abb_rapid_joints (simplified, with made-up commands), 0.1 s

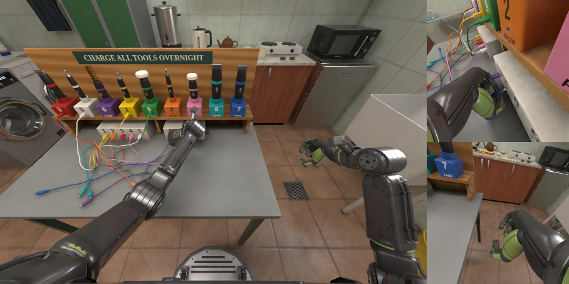R joints 5 36 20 121 50 -84 32, 447 -339 114, 17 43 -89, 96 -28 5, 17, tips 17 25 107, 17 69 107, 6 44 74, -10 40 66, -21 39 60. L joints 44 -2 -29 66 -27 -99 113, 632 178 23, 42 2 -91, -5 -100 -5, 1, tips 19 -35 106, 19 -56 108, 7 -45 62, -10 -44 56, -22 -42 51. Torso joints 386. Base. Head 0 46. Camera 102 -2 556, 70 0 -72, 0 -100 0
T_ROB_R: MoveAbsJ [4.5,36.4,20.0,121.5,50.2,-83.9,32.3], v10, fine, tool0;
T_ROB_R: g_MoveTo 16.7;
T_ROB_R: Set_thumb [17.3,24.7,106.7];
T_ROB_R: Set_index [17.0,69.3,107.4];
T_ROB_R: Set_middle [6.4,43.7,74.5];
T_ROB_R: Set_ring [-9.9,39.9,66.0];
T_ROB_R: Set_little [-21.1,39.5,59.8];
T_ROB_L: MoveAbsJ [44.0,-1.7,-28.7,65.8,-27.3,-98.7,112.7], v10, fine, tool0;
T_ROB_L: g_MoveTo 0.8;
T_ROB_L: Set_thumb [18.9,-34.7,105.6];
T_ROB_L: Set_index [18.6,-55.8,107.9];
T_ROB_L: Set_middle [6.8,-45.3,62.5];
T_ROB_L: Set_ring [-10.0,-43.5,56.0];
T_ROB_L: Set_little [-21.9,-42.0,50.8];
Set_torso [385.9];
Set_base [0.0,0.0,0.0];
Set_head [0.0,45.9];

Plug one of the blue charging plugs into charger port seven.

T_ROB_R: MoveAbsJ [4.6,36.4,19.9,121.3,50.2,-83.9,32.3], v10, fine, tool0;
T_ROB_R: g_MoveTo 17.3;
T_ROB_R: Set_thumb [17.4,24.8,106.7];
T_ROB_R: Set_index [16.9,69.3,107.4];
T_ROB_R: Set_middle [6.4,43.8,73.9];
T_ROB_R: Set_ring [-9.9,39.9,65.5];
T_ROB_R: Set_little [-21.6,39.5,59.0];
T_ROB_L: MoveAbsJ [44.8,-1.8,-28.5,65.0,-27.2,-98.4,112.4], v40, fine, tool0;
T_ROB_L: g_MoveTo 0.0;
T_ROB_L: Set_thumb [21.9,-53.7,94.5];
T_ROB_L: Set_index [23.6,-36.8,94.9];
T_ROB_L: Set_middle [6.8,-45.3,62.6];
T_ROB_L: Set_ring [-10.4,-43.0,55.2];
T_ROB_L: Set_little [-22.2,-41.9,51.0];
Set_base [0.1,0.0,0.0];
Set_head [-0.1,45.8];
